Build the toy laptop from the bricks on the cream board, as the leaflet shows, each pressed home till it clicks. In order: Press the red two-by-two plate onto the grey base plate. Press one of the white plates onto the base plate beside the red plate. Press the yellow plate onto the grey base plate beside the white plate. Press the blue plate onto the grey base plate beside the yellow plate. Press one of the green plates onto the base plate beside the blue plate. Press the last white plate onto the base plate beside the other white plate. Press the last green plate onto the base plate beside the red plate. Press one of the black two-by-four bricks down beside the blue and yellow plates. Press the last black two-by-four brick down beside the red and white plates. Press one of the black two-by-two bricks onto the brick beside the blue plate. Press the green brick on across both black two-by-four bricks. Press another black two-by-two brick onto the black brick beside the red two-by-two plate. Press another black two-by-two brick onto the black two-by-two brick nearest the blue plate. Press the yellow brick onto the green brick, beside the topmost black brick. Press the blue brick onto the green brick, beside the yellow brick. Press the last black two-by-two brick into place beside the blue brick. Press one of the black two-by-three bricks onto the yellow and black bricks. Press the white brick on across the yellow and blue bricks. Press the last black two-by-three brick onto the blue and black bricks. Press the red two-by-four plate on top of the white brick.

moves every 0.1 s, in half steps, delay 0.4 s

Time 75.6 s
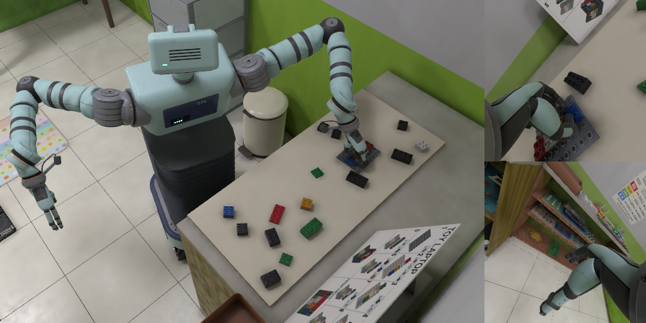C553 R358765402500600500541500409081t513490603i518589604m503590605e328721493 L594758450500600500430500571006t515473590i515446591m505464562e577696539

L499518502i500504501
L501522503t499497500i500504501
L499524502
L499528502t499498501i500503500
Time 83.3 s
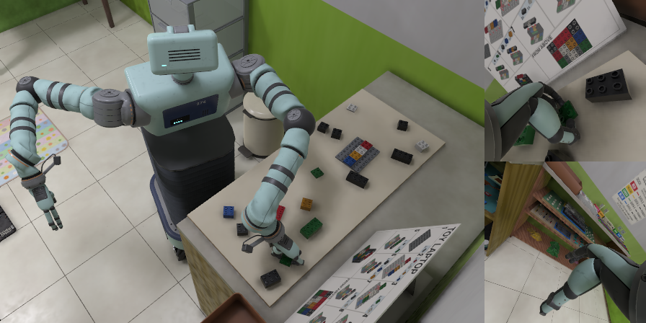C553 R358765402500600500541500409081t513490603i518589604m503590605e328721493 L534764363500600501408500540017t514482591i514441591m505463557e542702439

L501478503
L501480503i500503499
L501488503
hold
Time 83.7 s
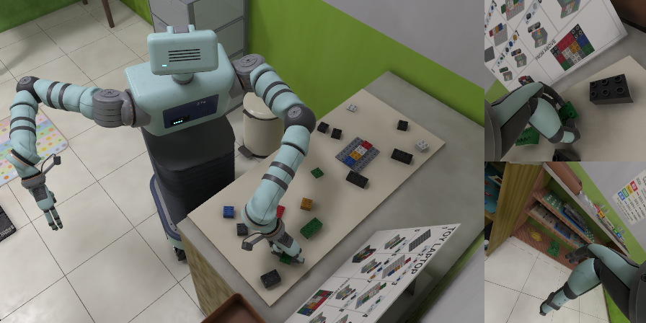C553 R358765402500600500541500409081t513490603i518589604m503590605e328721493 L533761363500600501408500540016t514481591i514441591m505463556e542700440

hold
hold
hold
L503498504
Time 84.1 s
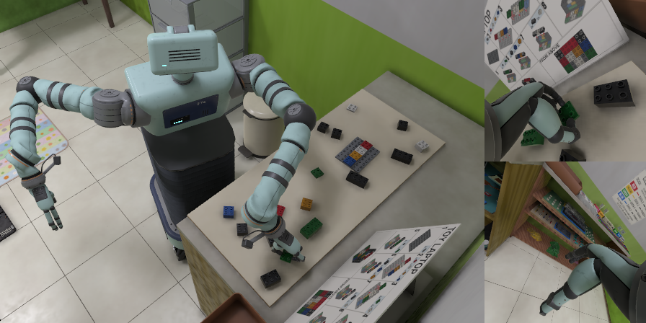C553 R358765402500600500541500409081t513490603i518589604m503590605e328721493 L533758363500600501408500540016t514481591i514441591m505463556e542698440

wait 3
L505486512499496502500
L512476524499490502500
L527478548499482502500
L539484568498474504500
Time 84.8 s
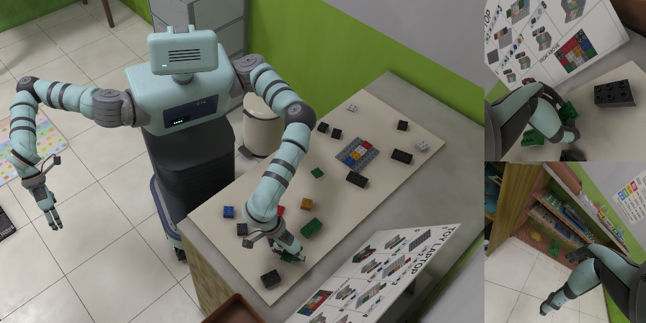C553 R358765402500600500541500409081t513490603i518589604m503590605e328721493 L534758363500600501408500540016t514481591i514441591m505463556e542698440

L547490582500470504500
L551496588500470504500
L552498591500470504500
L552500591500470504500e555492554
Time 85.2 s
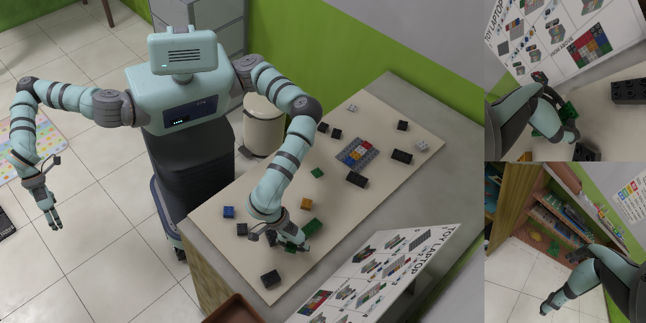C553 R358765402500600500541500409081t513490603i518589604m503590605e328721493 L538754370499600500405499531016t514481591i514441591m505463556e546694443

L552500591500470504500e555500558
L552498591500470504500
L551496592501468503500
L551500592501468503500
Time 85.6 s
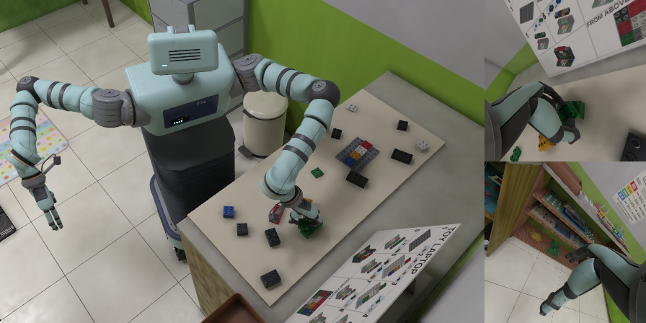C553 R358765402500600500541500409081t513490603i518589604m503590605e328721493 L547754386496600498401496512016t514481591i514441591m505463556e559690454

L552500591498470504500
L553500592498470504500
L553500592499470502500
L552500591499470502500
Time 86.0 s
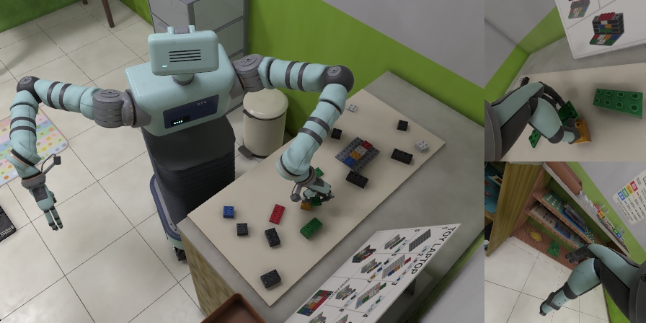C553 R358765402500600500541500409081t513490603i518589604m503590605e328721493 L559754408494600495401493486016t514481591i514441591m505463556e571689469

L551500592498470504500
L549500591498470504500
L547500586499470502500
L544502580497470501500
